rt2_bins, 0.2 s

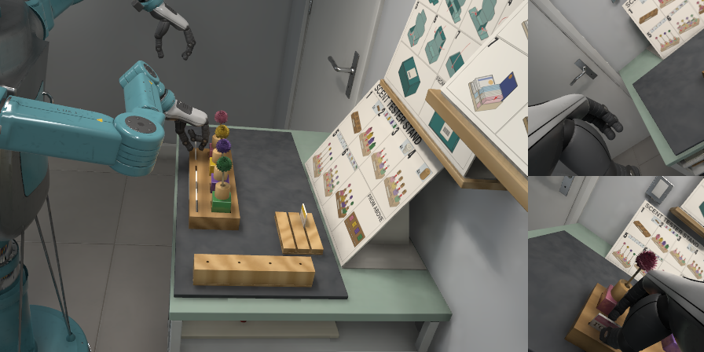R 491 109 71, 17 11 -98, 98 -12 16, 3, tips 15 33 124, 16 61 125, 7 43 70. L 423 372 213, -1 0 -100, -99 -17 1, 50, tips 15 -14 124, 24 -79 125, 6 -79 125. Base. Camera 438 -1062 715, 17 84 -52, 98 -12 13

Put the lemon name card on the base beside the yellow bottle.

0 128 128 134 128 128 128 246 128 128 128 128 128 128 128 128 129 128 128 128 128 128 128 123 128 128 128 128 128 128 128 128 128 128 128 128
